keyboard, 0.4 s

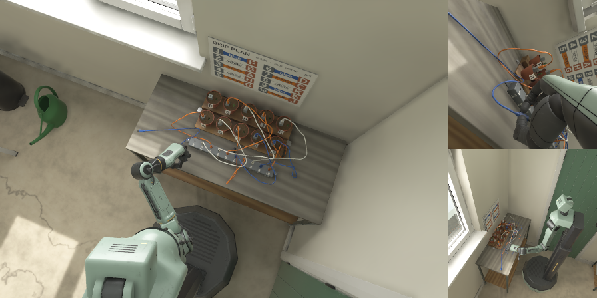R -188 1456 317, 46 88 -13, 42 -8 90, 1, tips 22 42 130, 24 68 131, 8 55 75, -13 52 67. Base. Camera 1519, 0 97 24, 100 0 0

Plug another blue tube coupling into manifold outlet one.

> d5 f10 s4 k5 q5 l1 x1 thumb 1 -1 0 index 0 1 1
